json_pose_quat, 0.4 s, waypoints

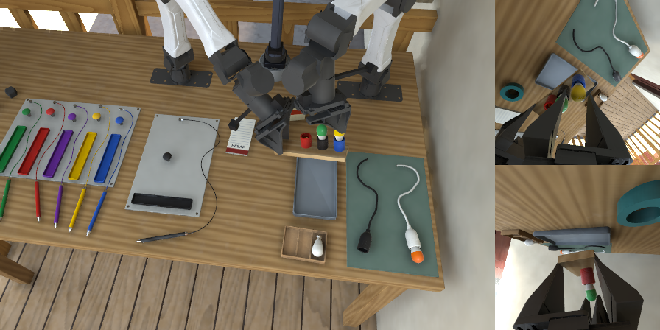R 346 48 76, 34 73 -60, -94 22 -26, 53. L 340 180 170, 30 15 -94, 85 41 33, 37. Camera 913 58 897, -51 -9 -85, -13 99 -3
{"right": {"position": [0.346, 0.048, 0.076], "rotation": [0.411, -0.597, 0.666, 0.176], "gripper": 0.053}, "left": {"position": [0.340, 0.180, 0.170], "rotation": [0.086, 0.522, 0.836, 0.146], "gripper": 0.037}}

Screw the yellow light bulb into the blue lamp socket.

{"right": {"gripper": 0.043}, "left": {"position": [0.339, 0.179, 0.167], "rotation": [0.138, 0.110, 0.980, 0.096]}}
